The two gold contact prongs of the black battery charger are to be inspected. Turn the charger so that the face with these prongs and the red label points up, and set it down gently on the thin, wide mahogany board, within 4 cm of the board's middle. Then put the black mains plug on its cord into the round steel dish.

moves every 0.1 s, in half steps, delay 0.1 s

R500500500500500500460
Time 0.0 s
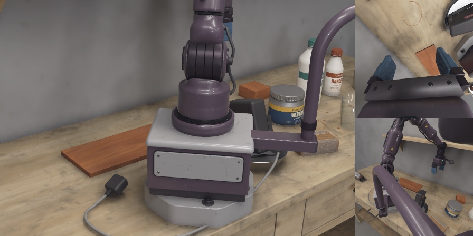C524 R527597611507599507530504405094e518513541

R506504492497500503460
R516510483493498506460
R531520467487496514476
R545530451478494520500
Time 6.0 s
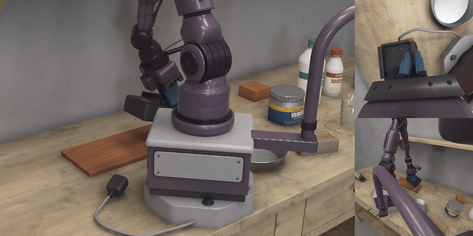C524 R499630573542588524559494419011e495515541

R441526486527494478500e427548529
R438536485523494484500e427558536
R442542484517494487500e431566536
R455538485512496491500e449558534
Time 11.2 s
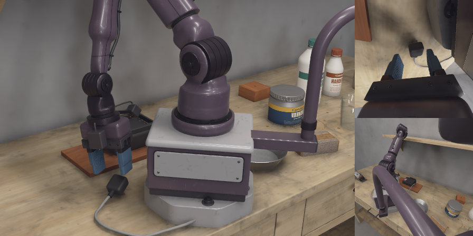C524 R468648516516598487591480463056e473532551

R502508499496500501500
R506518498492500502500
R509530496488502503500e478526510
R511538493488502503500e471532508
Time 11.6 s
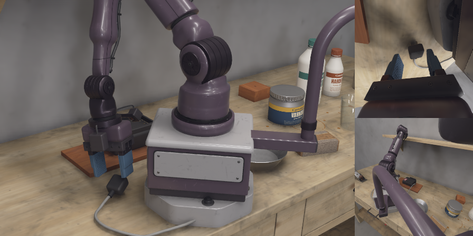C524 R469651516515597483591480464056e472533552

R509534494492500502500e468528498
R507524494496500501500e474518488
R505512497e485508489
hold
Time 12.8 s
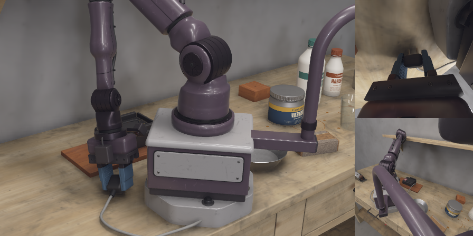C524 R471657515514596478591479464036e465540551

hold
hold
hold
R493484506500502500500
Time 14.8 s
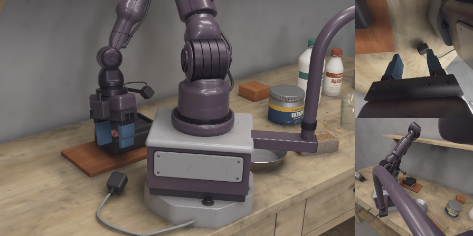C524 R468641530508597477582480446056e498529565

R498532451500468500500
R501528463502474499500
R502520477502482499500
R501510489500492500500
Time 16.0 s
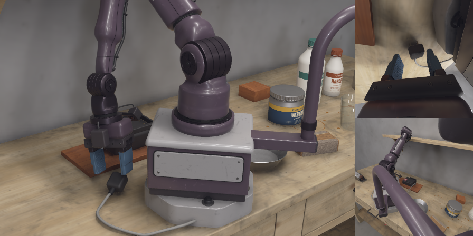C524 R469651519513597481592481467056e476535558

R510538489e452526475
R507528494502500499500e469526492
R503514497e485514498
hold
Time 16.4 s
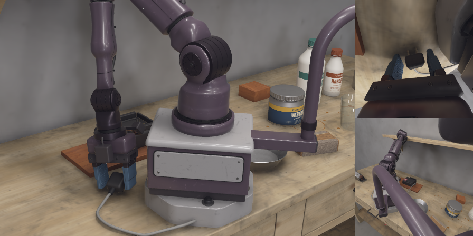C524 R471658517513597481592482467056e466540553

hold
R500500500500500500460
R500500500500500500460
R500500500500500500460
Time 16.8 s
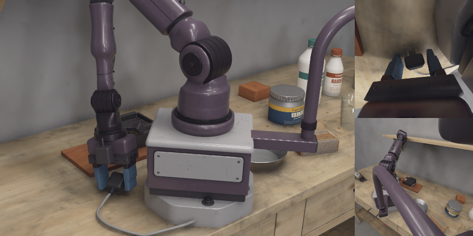C524 R471659517513597481592482467045e465541553

R500500500500500500490
R500500500500500500490
R500500500500500500490
hold
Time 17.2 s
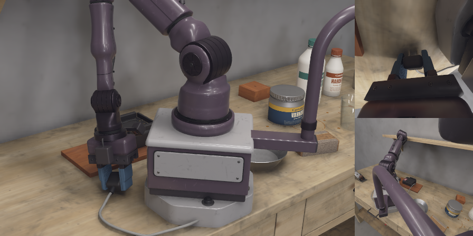C524 R471659517513597482592482467036e466541553

hold
hold
hold
R495482505500502500500e517482502
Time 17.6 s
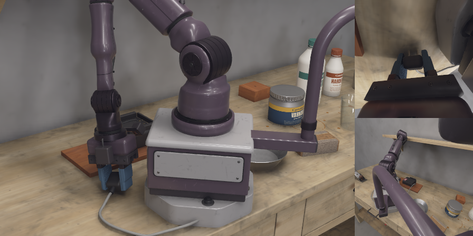C524 R471659517513597482592482467036e465541553

R488464511500506500500e542466512
R482444519500510500500e575460536
R481430530500516500500e602460550
R492434550500524500500
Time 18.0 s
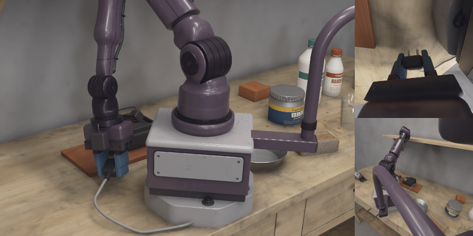C524 R468650520511598481590482461036e474535557

R503446567498530501500
R514462579500536500500
R520474586501538502500
R526480586501538502500
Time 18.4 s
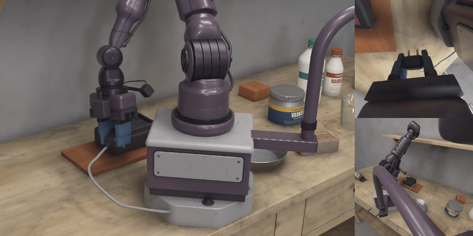C524 R469639535506598479579482442036e498528564

R534482584502538499500
R543484578502538499500
R552486571502538501500
R560488565502538501500
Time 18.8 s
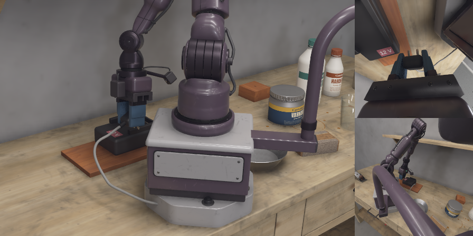C524 R477635552499598479560483422036e517526564

R571492560504538499500
R582496553504538499500
R591498547502538501500
R598500537502536501500
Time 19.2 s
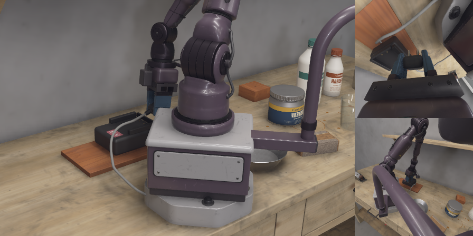C524 R493634564493598482535486408036e532523557

R603504529504536499500
R606506518504536499500
R608510509504534499500
R606512495504532499500
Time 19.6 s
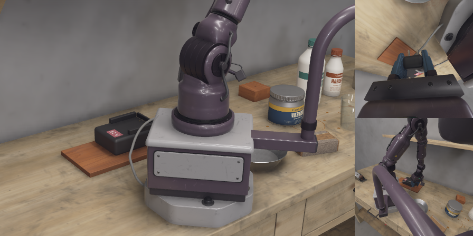C524 R515635570488598487510488401036e545522548

R604516486502530499500e535502460
R602520478502528499500e523500469
R599524474504526499500e518504481
R583538477504522499500e521514503
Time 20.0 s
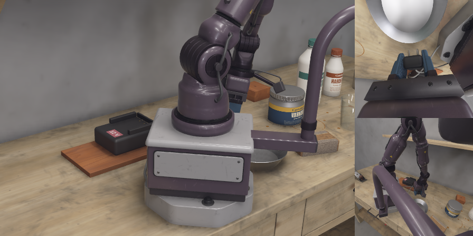C524 R537638566485599492488490401036e553523539

R565552481501518498500e527530526
R544564487499512498500e532542543
R527566493499508498500
R512554497
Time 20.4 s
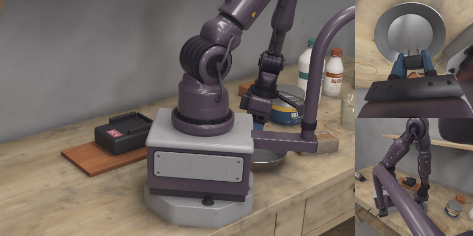C524 R550650562484599495476491403036e559529543

R504538499
R502520501
hold
R500500500
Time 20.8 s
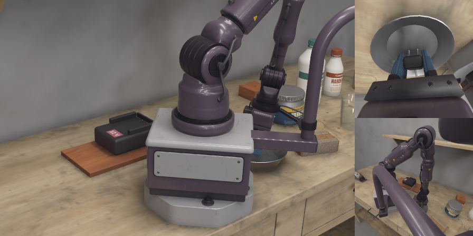C524 R551657562485599495475491404036e562536550

hold
R500500500500500500514
hold
R500502500
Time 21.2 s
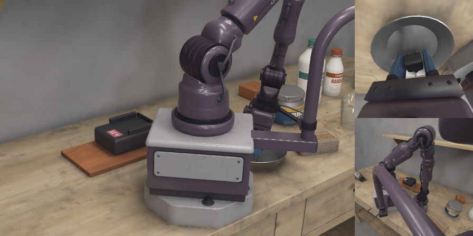C524 R551657562484599495475492404049e562535549

hold
R500498500
R500486500
R502470499
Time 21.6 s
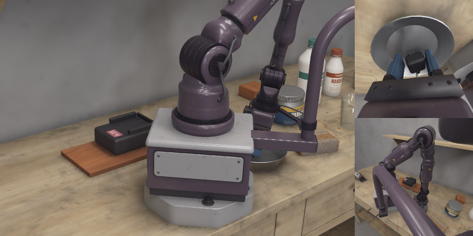C524 R551657562485599495475491404050e562536550

R502452501
R505436503500500500530e469450452
R507424504e450442451
R506418507500500500500e439442454
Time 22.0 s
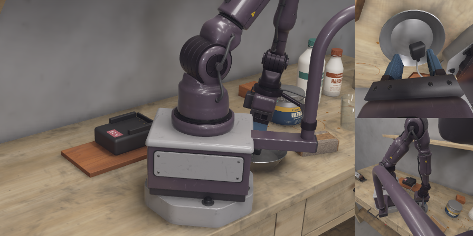C524 R552645563485599495475492404067e559528542

R506420509e434448461
R507428511e437460471
R506446509e451472480
R503466505e468484488
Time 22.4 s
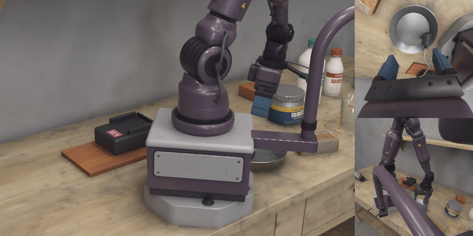C524 R553629565485599496475492404080e545517533

R501484502
R501494502
hold
hold
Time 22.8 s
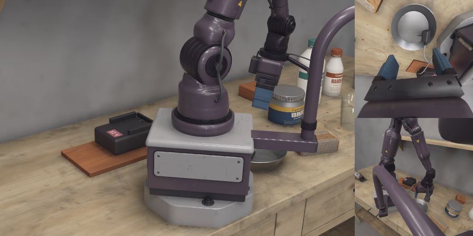C524 R553626565485599495475492404080e541515532

hold
hold
hold
hold
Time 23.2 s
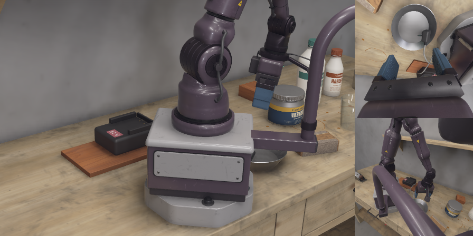C524 R553626565485599495475492404080e541515532

hold
hold
hold
hold
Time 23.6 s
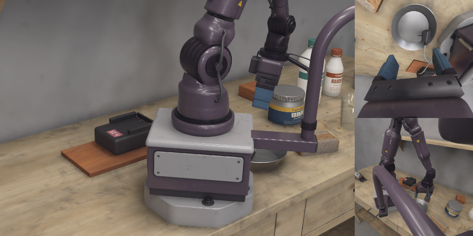C524 R553626565485599495475492404080e541515532

hold
hold
hold
hold
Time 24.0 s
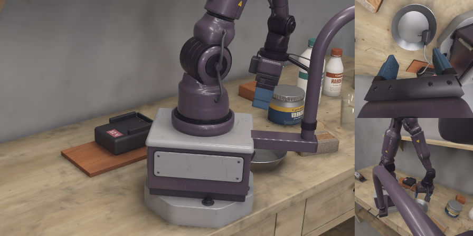C524 R553626565485599495475492404080e541515532

done
